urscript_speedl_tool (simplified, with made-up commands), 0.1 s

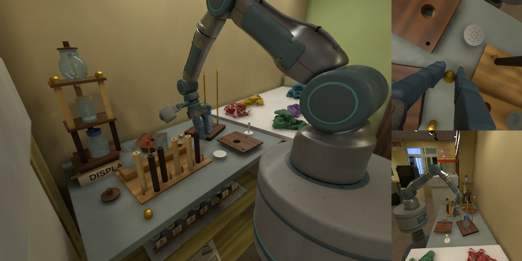R 13 384 789, 24 95 -19, -65 1 -76, 25. Base. Camera 453, -2 41 91, 100 6 0

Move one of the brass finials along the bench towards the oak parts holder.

speedl(in_tool([0.005, 0.009, 0.068, 0.15, 0.00, -0.58]), a=5)
rq_move(219)
set_base([0.000, 0.000, 0.00])
